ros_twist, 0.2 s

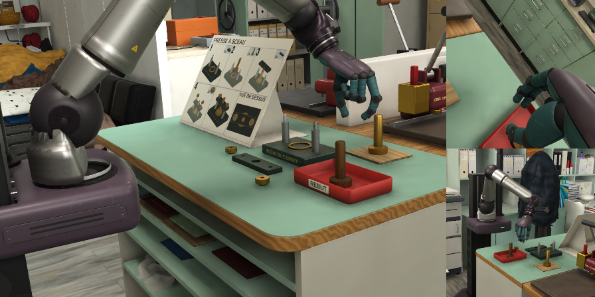R 634 1 135, 0 -2 -100, 49 -87 2, 31, tips 15 24 124, 24 70 125, 7 70 125, -10 40 66, -21 39 59. Camera -53 -908 382, 38 89 -27, 91 -41 -7

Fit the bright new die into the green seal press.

twist: {linear: {x: 0.201, y: 0.135, z: -0.004}, angular: {x: 0.03, y: 0.02, z: 0.19}}
gripper: {position: 0.031}
thumb: {thumb_x: 0.000, thumb_y: 0.000, thumb_z: 0.000}
index: {index_x: 0.000, index_y: 0.000, index_z: 0.000}
middle: {middle_x: 0.000, middle_y: 0.000, middle_z: 0.000}
ring: {ring_x: 0.000, ring_y: 0.000, ring_z: 0.000}
little: {little_x: 0.000, little_y: 0.000, little_z: 0.000}
